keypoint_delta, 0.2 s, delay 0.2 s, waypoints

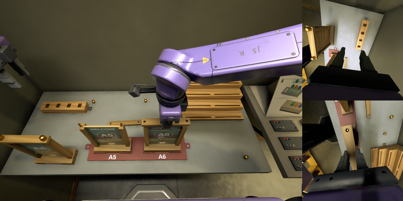R 47 416 218, 1 100 0, -2 0 100, 23. L -435 354 342, 0 100 0, -1 0 100, 46. Head -1 54. Camera 655, 0 81 58, 100 0 0

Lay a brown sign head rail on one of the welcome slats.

R502513499497500512498500492 L501500500498499499498499499 E501500
